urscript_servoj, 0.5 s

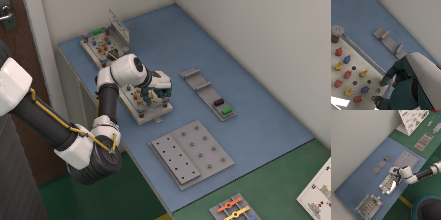R joints -10 37 103 6 -67 58, 387 -476 64, 0 0 -100, 72 -69 0, 16, tips 15 23 124, 16 66 124, 6 44 74, -10 40 66, -21 39 59. Torso joints 447. Base. Camera -649 -618 1145, 67 7 -74, 10 -100 -1
servoj([-0.1824, 0.6525, 1.7900, 0.1073, -1.1777, 1.0087])
rq_move(211)
set_thumb([0.015, 0.023, 0.124])
set_index([0.016, 0.066, 0.124])
set_middle([0.006, 0.044, 0.074])
set_ring([-0.010, 0.040, 0.066])
set_little([-0.021, 0.039, 0.059])
set_torso([0.447])
set_base([0.000, 0.000, 0.0000])

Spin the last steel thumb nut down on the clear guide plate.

servoj([-0.1861, 0.6923, 1.7631, 0.1388, -1.1488, 1.0160])
rq_move(194)
set_thumb([0.015, 0.024, 0.124])
set_index([0.014, 0.079, 0.127])
set_base([0.000, 0.000, -0.0001])
